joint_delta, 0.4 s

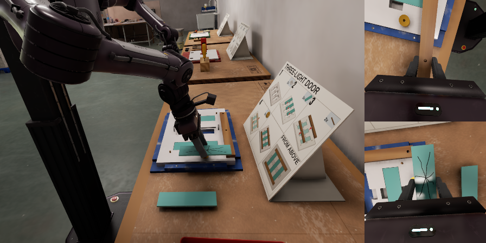R joints 66 48 -98 107 -55 -39 -40, 461 -176 79, 35 -2 -94, -4 -100 0, 49. L joints 82 80 -122 113 -43 -1 -147, 336 301 77, 4 -30 -95, -99 -12 0, 30. Torso joints 806. Base. Camera 465 -772 489, -9 88 -46, 99 5 -9

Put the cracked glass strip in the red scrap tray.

R511646485488595587341490 L500500500500500500500486 B500500500
